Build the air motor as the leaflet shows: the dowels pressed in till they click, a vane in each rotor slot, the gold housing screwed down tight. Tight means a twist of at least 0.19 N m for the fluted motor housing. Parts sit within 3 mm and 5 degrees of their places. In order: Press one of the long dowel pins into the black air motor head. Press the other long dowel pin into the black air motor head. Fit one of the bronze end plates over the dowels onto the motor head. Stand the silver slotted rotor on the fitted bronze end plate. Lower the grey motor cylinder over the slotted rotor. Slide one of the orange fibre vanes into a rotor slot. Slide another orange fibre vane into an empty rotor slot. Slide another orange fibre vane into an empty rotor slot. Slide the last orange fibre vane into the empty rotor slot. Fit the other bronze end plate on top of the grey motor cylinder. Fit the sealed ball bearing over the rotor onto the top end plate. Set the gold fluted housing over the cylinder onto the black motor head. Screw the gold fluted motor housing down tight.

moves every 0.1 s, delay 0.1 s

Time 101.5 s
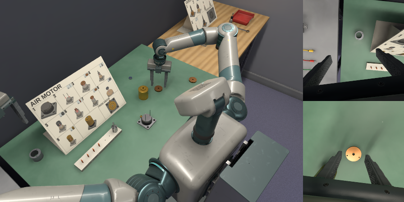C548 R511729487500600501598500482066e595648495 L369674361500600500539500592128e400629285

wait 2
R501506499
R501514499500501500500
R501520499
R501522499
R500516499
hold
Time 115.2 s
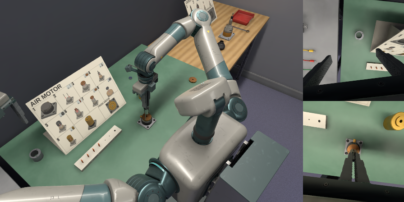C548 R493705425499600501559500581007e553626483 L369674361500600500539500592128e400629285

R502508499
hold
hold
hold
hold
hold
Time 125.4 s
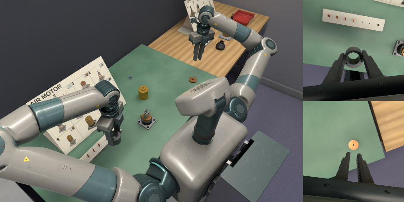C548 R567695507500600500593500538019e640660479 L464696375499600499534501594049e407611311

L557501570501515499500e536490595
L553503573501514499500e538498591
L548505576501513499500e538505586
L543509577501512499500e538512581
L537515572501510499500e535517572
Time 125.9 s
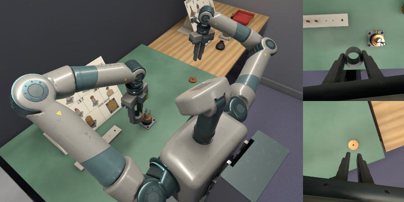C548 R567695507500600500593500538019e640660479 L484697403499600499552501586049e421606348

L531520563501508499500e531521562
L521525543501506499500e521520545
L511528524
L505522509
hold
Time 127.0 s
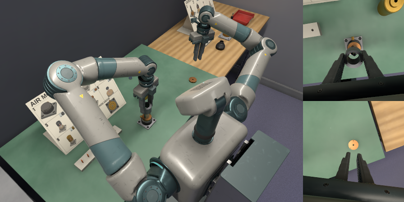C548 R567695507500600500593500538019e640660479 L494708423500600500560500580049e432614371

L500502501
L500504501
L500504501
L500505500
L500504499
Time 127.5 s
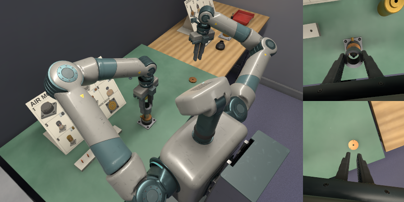C548 R567695507500600500593500538019e640660479 L494710424500600500560500580049e432615372

L500504499
L500503499
L500503499
L500502498
L500502498
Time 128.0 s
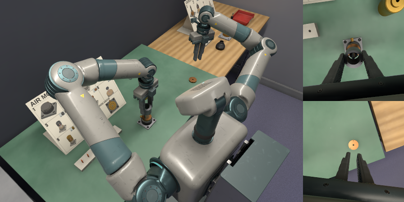C548 R567695507500600500593500538019e640660479 L494712424500600500560500580049e432616373

L500502498
L500502499
L500502499
L500502499
hold
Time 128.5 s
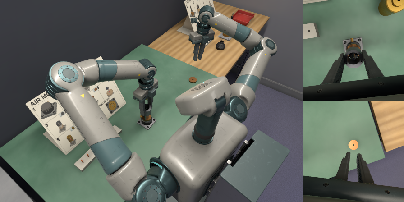C548 R567695507500600500593500538019e640660479 L494713424500600500560500580049e431617374

hold
hold
L500499498
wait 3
L500505499
L500512499
L500518498
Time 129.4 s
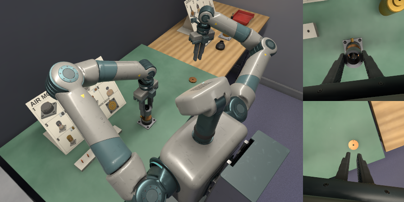C548 R567695507500600500593500538019e640660479 L494714424500600500560500580049e431617374

L500519498
L500516498e503507508
L501512498
hold
hold
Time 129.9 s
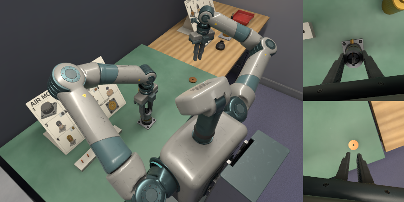C548 R566695507500600500593500538019e640659479 L494721424500600500560500580049e432620377

hold
hold
L500500499500500500511
hold
hold
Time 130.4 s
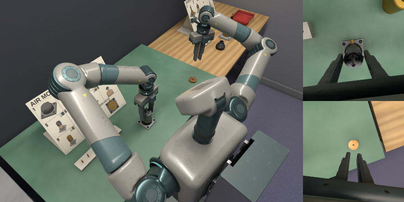C548 R567695507500600500593500538019e640659479 L494722424500600500560500580060e432620377

hold
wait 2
L500487498
L500474498
L500456499
L496446497e500477480
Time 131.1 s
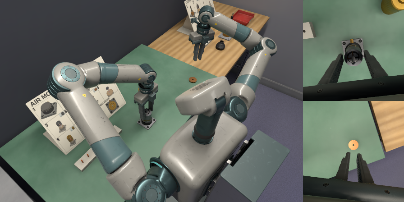C548 R567695507500600500593500538019e640659479 L494718424500600500560500580060e432619376

L480448486
L460460473500500500460
L441482460500499500460e455499443
L429501453500499500460e447510437
L424515449e445519433
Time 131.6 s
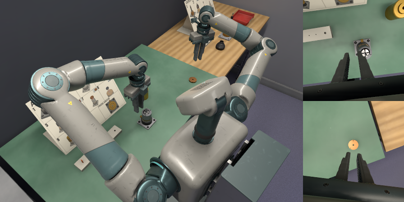C548 R567695507500600500593501538019e640659479 L482703417500600500559500581018e424613362

L422522447e447526430
L422525447e451530426
L423526447e456533424
L428528451e463535428
L435529456e470535435
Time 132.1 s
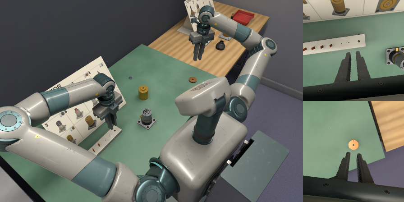C548 R567695507500600500593501538019e641660479 L451711397500600501559499581015e404622333

L451528467e479530453
L468525477e487523471
L484517488
L493509494
hold
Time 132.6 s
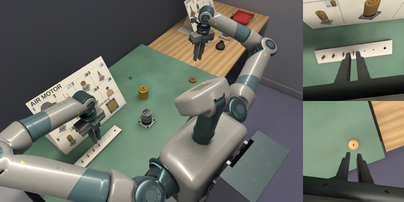C548 R567695507500600500593500538019e641660479 L436721386500600500559500581015e395633314

hold
hold
L500505500
L501511500
L501517500
L500518500
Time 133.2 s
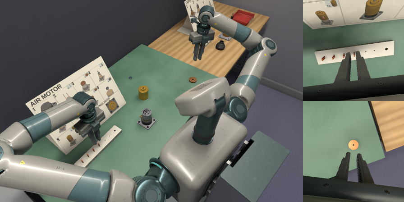C548 R567695507500600500593500538019e641660479 L435723386500600500559500581015e395634314

L500513499
hold
hold
hold
hold
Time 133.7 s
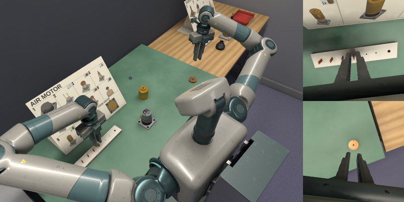C548 R567695507500600500593500538019e641660479 L436728386500600500559500581015e394637316

L500500499500500500485
hold
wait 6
L499500498
hold
hold
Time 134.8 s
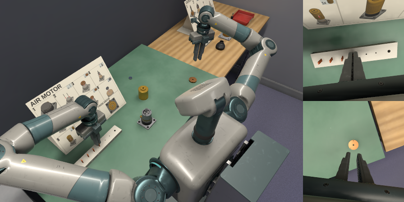C548 R567695507500600500593500538019e641660479 L436728386500600500559500581002e394637316

hold
L500495499
L500489499
L500478499e504487496
L502468500e506482495
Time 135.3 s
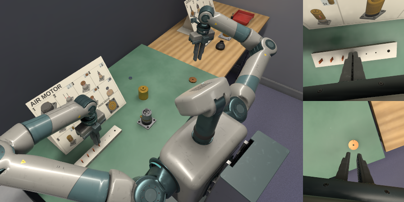C548 R566695507500600500593500538019e641660479 L435726386500600500559500581002e394637316

L512459508e511474506
L526453518e516469522
L542456530e522466542
L554463538e527466556
L561471543e532469565
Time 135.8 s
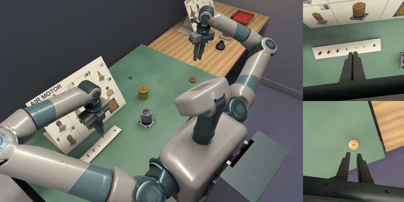C548 R566695507500600500593500538019e641660479 L443710392499600500559501581002e399627320

L565476545e536472568
L566478546e539476567
L566479546e543479565
L566480547e546482563
L566482546e549486561
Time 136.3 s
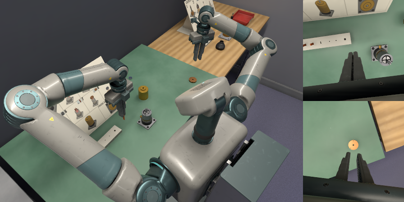C548 R567695507500600500593500538019e640660479 L468701411499600499559501581002e413615346

L561489543e547491556
L553498537e541497549
L536511524e527504536
L520520513e513510524
L508522504e503511514
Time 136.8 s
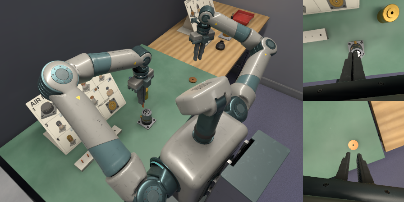C548 R567695507500600500593500538019e640659479 L489699426499600499559501581002e430611367

L502519500e499510509
Le499507506
L500506498
hold
hold
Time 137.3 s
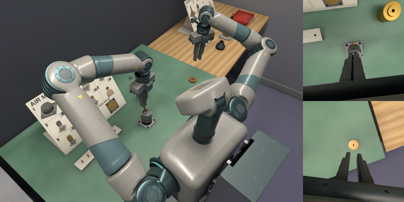C548 R567695507500600500593500538019e640659479 L490705427500600500559500581002e431614371

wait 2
L501501499
L501503499
L501505499
L501506498
L500506498
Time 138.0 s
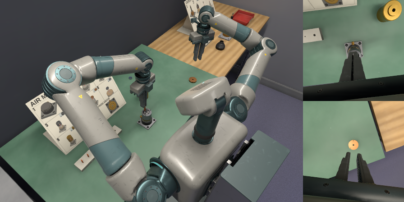C548 R567695507500600500593500538019e640659479 L490707427500600500559500581002e431614371

L500505498
hold
hold
hold
L500500499
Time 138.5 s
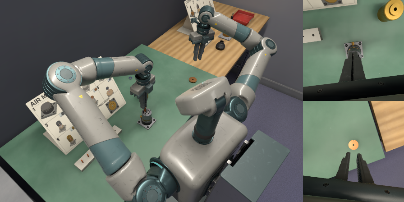C548 R567695507500600500593500538019e640659479 L490709427500600500559500581002e431615372

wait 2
L500504498
L500509498
L500514498
L500515498e500506506
L500513499e501505505
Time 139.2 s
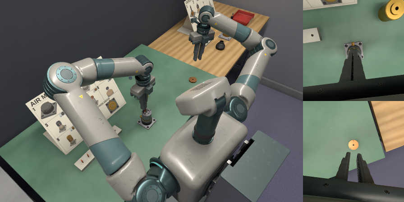C548 R567695507500600500593500538019e640659479 L490711427500600500559500581002e430617373

R500499498 L500509499
L500505499
hold
hold
hold
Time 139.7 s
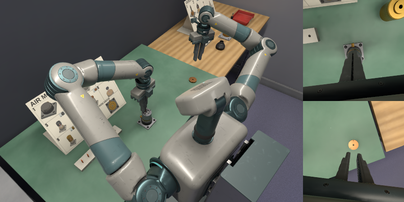C548 R567695507500600500593500538019e640660479 L490715427500600500559500581002e431618374

hold
L500499498500501500510
L500499498500501500507
hold
hold
hold
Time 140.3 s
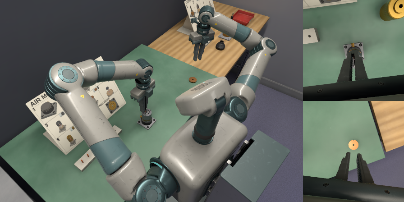C548 R567695507500600500593500538019e640660479 L490715427500600500560500580007e431618374

hold
hold
L500494499
L500487499
L500475499
L497467496
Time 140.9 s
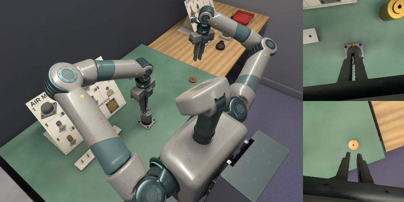C548 R567695507500600500593500538019e640660479 L490713427500600500560500580007e431617373

L484465485e489485475
L469469471500500500508e476487460
L453483458e462495448
L442498449e453505440
L436511444e450513436
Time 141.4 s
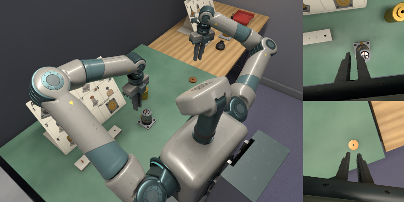C548 R567695507500600500593501538019e640660479 L481702419500600500560500580015e425612362

L435518442e451519433
L436520442e454523430
L436521442e458526427
L436522442e462530424
L437523443500499501500e467533422
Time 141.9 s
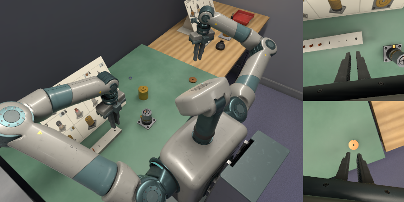C548 R567695507500600500593501538019e641660479 L455709397500600500560500580015e406619335

L442525447e473534428
L450525454e480533438
L463524467e486527457
L477521478e491520474
L488514488e495512489
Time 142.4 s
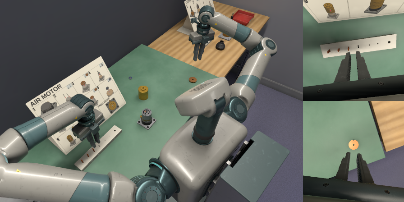C548 R566695507500600500593500538019e641660479 L435719379500600501559499581015e396632307

Le498505496
L498503497
L499501499500500500500
hold
L500499499
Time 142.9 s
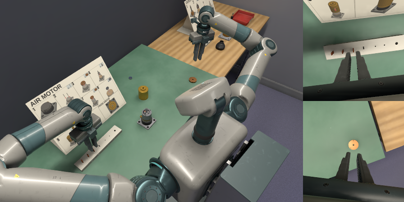C548 R567695507500600500593500538019e641660479 L433722377500600500559500581015e395635304

L500500499
L500505499
L500511499
L501516499
L501517499
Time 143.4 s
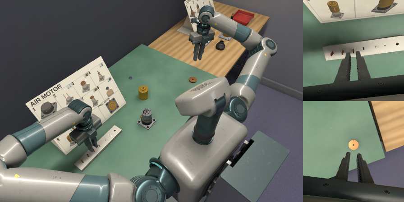C548 R567695507500600500593500538019e641660479 L433724377500600500559500581015e394636304

L500513499
hold
L500503498
hold
hold
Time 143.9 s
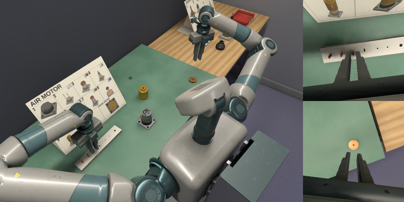C548 R567695507500600500593500538019e641660479 L433728377500600500559500581015e393638305

L500499499500500500485
hold
hold
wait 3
L500495499
L500489499
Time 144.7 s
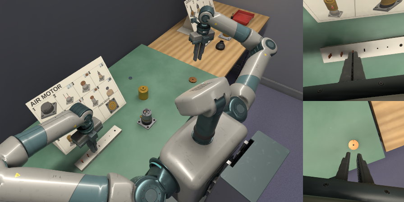C548 R567695507500600500593500538019e641660479 L433728377500600500559500581002e393638305

L500478499e505487496
L503468500
L516458509
L532452520
L550456533e522458553
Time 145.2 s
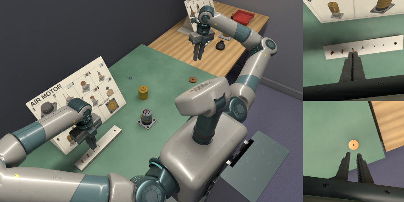C548 R566695507500600500593500538019e641660479 L434719378500600500559500581002e395633304

L564463543e528456570
L572472548e535459579
L576476549e540464581
L577479549e545469579
L577480550e549474577
